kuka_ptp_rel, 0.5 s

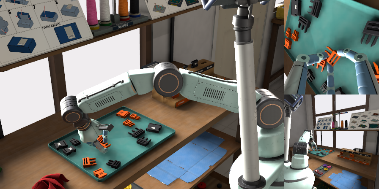R joints -47 57 48 -29 91 -38, 444 369 35, 2 -51 -86, -2 86 -51, 34, tips 0 -20 144, 26 11 146, -25 10 146. Torso joints 162. Base. Camera -492 1136 879, 61 -65 -46, -73 -68 -1

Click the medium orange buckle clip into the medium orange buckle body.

PTP_REL {A1 7.60, A2 -22.24, A3 32.77, A4 -0.09, A5 -21.24, A6 8.00}
GRIP(19.4)
